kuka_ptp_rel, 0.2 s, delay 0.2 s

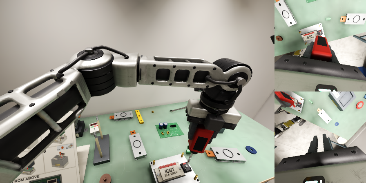R joints 127 56 -103 85 -71 109 -34, 440 -341 376, 0 1 -100, 90 -44 0, 18. L joints 103 -10 -94 73 -75 88 -102, 385 -134 230, -1 0 -100, -9 -100 0, 42. Torso joints 424. Base. Camera 129 17 523, 85 17 -50, 19 -98 0

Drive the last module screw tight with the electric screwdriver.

L: PTP_REL {A1 -0.54, A2 -0.19, A3 -0.44, A4 -0.09, A5 -0.39, A6 -0.49, A7 0.02}
L: GRIP(32.1)
